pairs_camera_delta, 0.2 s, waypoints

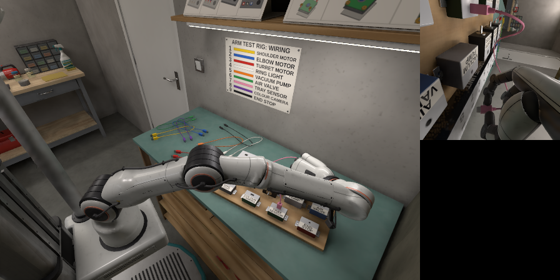R 402 121 856, 50 -8 86, -83 -33 45, 0, tips 23 51 154, 38 80 156, 9 64 89, -15 61 80, -31 60 73. Base. Camera 731, -7 -80 -60

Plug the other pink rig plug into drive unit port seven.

position x=-2 y=-19 z=-14 grip=+1 thumb thumb_x=+6 thumb_y=+20 thumb_z=-11 index index_x=-9 index_y=-18 index_z=-11 middle middle_x=+0 middle_y=+0 middle_z=+0 ring ring_x=+0 ring_y=+0 ring_z=-1 little little_x=+1 little_y=-1 little_z=+1 | base forward=+0 left=+0 turn_left=+0.0
